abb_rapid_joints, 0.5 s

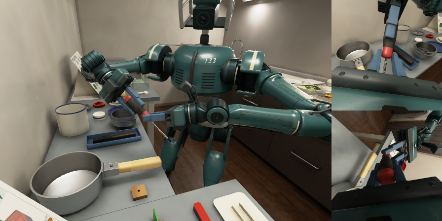R joints 74 53 -61 110 118 -65 35, 428 -79 1055, -1 81 -59, -29 56 77, 29. L joints 73 47 -82 122 -96 15 -20, 422 -37 1028, 25 -94 -22, -95 -20 -23, 25. Torso joints 356. Base. Camera 859 244 1280, -82 -41 -40, -47 88 3
T_ROB_R: MoveAbsJ [73.8,52.8,-60.6,109.9,118.3,-64.9,35.0], vmax, fine, tool0;
T_ROB_R: g_MoveTo 29.1;
T_ROB_L: MoveAbsJ [73.2,46.8,-82.2,121.5,-96.2,15.0,-19.8], vmax, fine, tool0;
T_ROB_L: g_MoveTo 25.3;
Set_torso [355.7];
Set_base [0.0,0.0,0.0];

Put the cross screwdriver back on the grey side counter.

T_ROB_R: MoveAbsJ [73.7,52.9,-60.6,110.0,118.3,-64.7,34.9], vmax, fine, tool0;
T_ROB_R: g_MoveTo 54.1;
T_ROB_L: MoveAbsJ [73.2,46.8,-82.2,121.6,-96.0,15.0,-20.0], vmax, fine, tool0;
T_ROB_L: g_MoveTo 0.0;
